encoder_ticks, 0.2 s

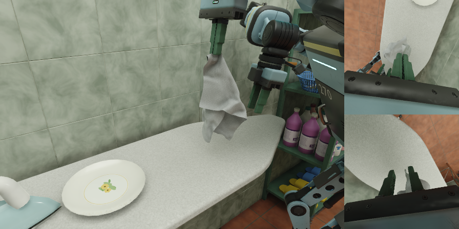R joints 142 -7 -96 96 -78 77 -99, 379 135 1039, 20 7 -98, -35 94 0, 30. L joints 149 33 -91 87 109 -110 -80, 504 200 1215, 11 10 -99, 71 -70 0, 2. Torso joints 415. Camera 504 785 1287, 18 -90 -40, -98 -19 -3
3658,1973,956,3141,1166,2925,924,30,3744,2425,1018,3033,3288,795,1140,2,415

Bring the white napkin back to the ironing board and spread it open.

3659,1975,957,3142,1166,2926,924,30,3700,2454,1009,3069,3251,831,1138,1,415
